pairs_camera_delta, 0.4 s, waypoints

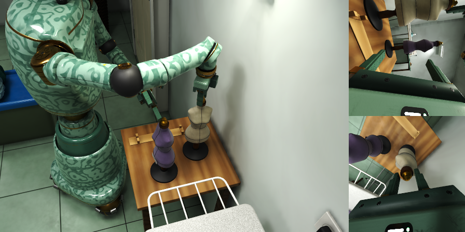R 102 -65 1112, -3 68 73, 35 -68 65, 40. L -88 -26 1332, 38 70 -60, -29 -53 -80, 110. Base. Camera 1093, 3 -68 -74

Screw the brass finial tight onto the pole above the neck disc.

R: position x=+0 y=+0 z=+1 rotation rx=+1.1 ry=-33.7 rz=-36.1 | L: position x=+0 y=+0 z=+0 | base forward=+0 left=+0 turn_left=+0.0
